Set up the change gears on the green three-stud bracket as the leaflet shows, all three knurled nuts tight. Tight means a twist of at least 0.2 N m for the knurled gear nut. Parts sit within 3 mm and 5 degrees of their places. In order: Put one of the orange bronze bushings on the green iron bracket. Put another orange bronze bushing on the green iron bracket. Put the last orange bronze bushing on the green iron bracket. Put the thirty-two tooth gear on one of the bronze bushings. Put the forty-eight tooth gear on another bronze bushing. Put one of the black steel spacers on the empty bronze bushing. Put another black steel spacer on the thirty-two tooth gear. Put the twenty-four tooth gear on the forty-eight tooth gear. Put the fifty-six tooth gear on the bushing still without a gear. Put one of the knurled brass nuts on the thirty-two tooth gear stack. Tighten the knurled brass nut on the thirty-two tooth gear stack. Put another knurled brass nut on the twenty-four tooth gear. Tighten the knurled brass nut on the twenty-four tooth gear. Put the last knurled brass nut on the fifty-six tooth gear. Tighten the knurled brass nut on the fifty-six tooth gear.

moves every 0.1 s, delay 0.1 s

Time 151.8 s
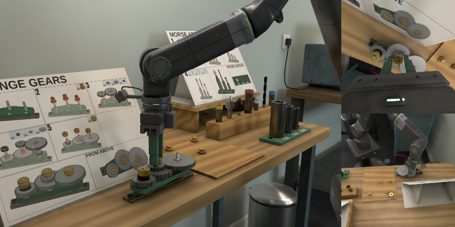C514 R492578451500600500515500599033e571470443

hold
R501499500500500500481
hold
hold
hold
hold
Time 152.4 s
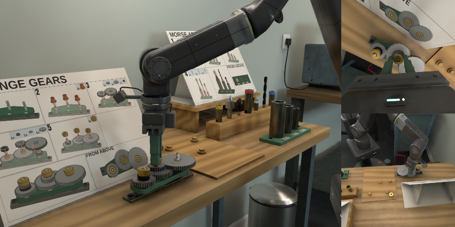C514 R492578450500600500511500599027e570470443

hold
R501499501500504500500
R501499501500523500500
R501499501500544501500
R501499501500553501500
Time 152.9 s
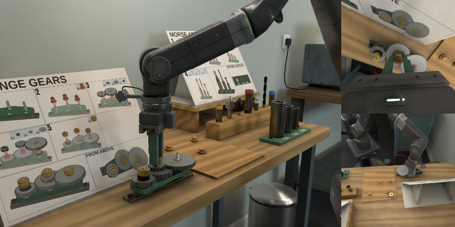C514 R492578450500600500535500594027e570470443

R501499500500554500500
R501499500500554500500
R501499501500554500500
R501499501500555500500
R501499501500555500500
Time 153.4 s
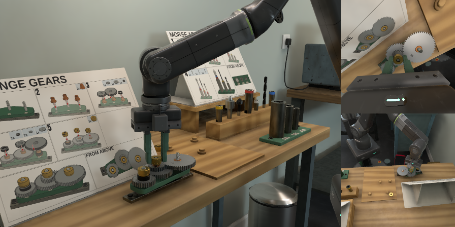C514 R492578450500600500598500518027e571470443

R501499501500554500500
R501499501500554500500
R501499501500554501500
R501499501500555501500
R501499501500555500500
